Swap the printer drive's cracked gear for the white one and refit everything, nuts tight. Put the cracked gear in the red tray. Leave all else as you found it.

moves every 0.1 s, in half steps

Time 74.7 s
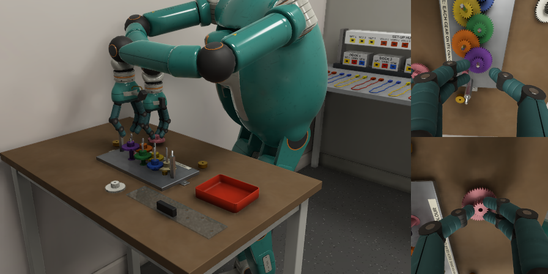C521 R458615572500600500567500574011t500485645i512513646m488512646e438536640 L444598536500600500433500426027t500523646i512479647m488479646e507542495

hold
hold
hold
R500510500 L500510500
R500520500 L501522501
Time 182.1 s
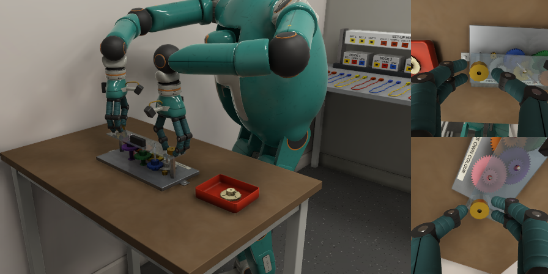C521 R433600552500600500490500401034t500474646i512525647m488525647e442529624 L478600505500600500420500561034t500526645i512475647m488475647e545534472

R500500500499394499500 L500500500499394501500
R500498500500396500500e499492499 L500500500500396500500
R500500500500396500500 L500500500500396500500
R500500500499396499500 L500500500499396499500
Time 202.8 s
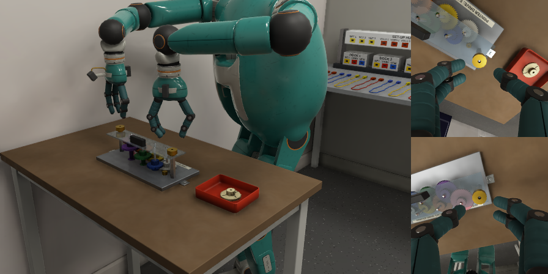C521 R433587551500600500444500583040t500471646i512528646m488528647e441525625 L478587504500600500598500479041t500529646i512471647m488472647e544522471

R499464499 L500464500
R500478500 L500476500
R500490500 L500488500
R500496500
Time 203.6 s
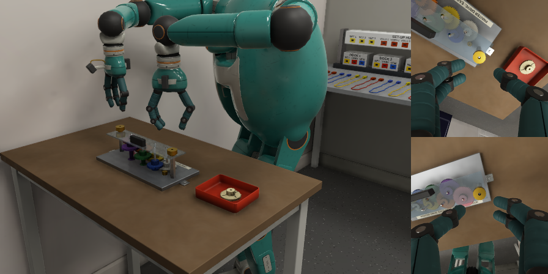C521 R433583551500600500444500583040t500471646i512528646m488528647e441522625 L478582505500600500598500479041t500529646i512471647m488472647e544520471

hold
hold
hold
hold
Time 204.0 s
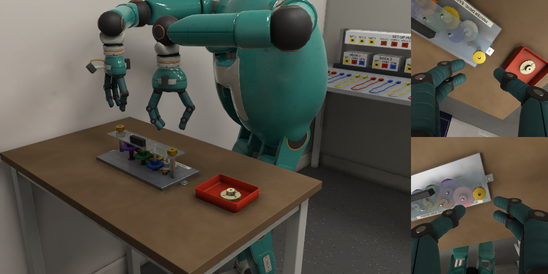C521 R433583551500600500444500583040t500471646i512528646m488528647e441522625 L478582505500600500598500479041t500529646i512471647m488472647e544520471

done
